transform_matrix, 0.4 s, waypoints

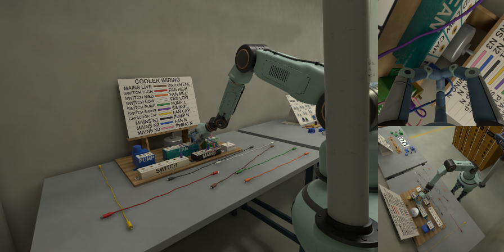R 745 -42 906, 83 23 -51, 50 11 86, 0, tips 0 -7 130, 8 2 135, -8 3 135. Base. Camera -175 567 1227, 82 -53 -22, -55 -83 -6
matrix: -0.250 0.503 0.827 0.745 0.968 0.107 0.227 -0.042 0.025 0.857 -0.514 0.906; gripper: 0.000; thumb: 0.000 -0.007 0.130; index: 0.008 0.002 0.135; middle: -0.008 0.003 0.135
base: 0.000 0.000 0.000

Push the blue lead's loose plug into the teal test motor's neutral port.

matrix: -0.250 0.503 0.828 0.745 0.968 0.107 0.227 -0.042 0.025 0.858 -0.514 0.906; gripper: 0.003; thumb: 0.000 -0.015 0.132; index: 0.010 0.006 0.131; middle: -0.011 0.006 0.131
